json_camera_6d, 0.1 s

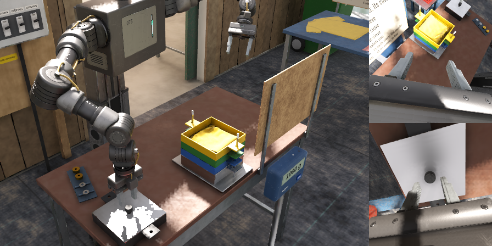R -192 259 1316, 0 83 55, 70 -39 60, 43. L 226 -301 1636, -22 96 -17, -95 -18 26, 71. Base. Camera 1049, 1 -83 -55
{"right": {"position": [-0.192, 0.259, 1.316], "rotation": [-0.714, -0.388, 0.583, 0.700, -0.393, 0.596], "gripper": 0.043}, "left": {"position": [0.226, -0.301, 1.636], "rotation": [-0.217, -0.214, -0.952, -0.950, -0.177, 0.256], "gripper": 0.071}, "base": [0.000, 0.000, 0.000]}

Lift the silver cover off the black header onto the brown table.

{"right": {"position": [-0.192, 0.267, 1.321], "rotation": [-0.714, -0.388, 0.583, 0.700, -0.392, 0.596], "gripper": 0.040}, "left": {"position": [0.226, -0.301, 1.637], "rotation": [-0.216, -0.215, -0.952, -0.950, -0.177, 0.256], "gripper": 0.071}, "base": [0.000, 0.000, 0.000]}
